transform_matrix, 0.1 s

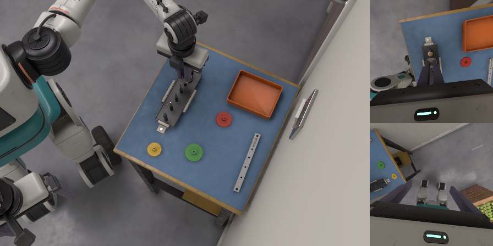R 367 62 1100, 0 0 -100, 0 -100 0, 128. L 176 531 884, 0 0 -100, 86 51 0, 10. Base. Camera 616 292 1950, -28 14 -95, 53 85 -3
right matrix: 1.000 0.000 0.000 0.367 0.000 -1.000 0.000 0.062 0.000 0.000 -1.000 1.100; gripper: 0.128
left matrix: -0.509 0.861 0.004 0.176 0.861 0.509 0.002 0.531 -0.001 0.005 -1.000 0.884; gripper: 0.010
base: 0.000 0.000 0.000

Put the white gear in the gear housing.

left matrix: -0.509 0.861 0.006 0.176 0.861 0.509 0.002 0.531 -0.002 0.006 -1.000 0.876; gripper: 0.000
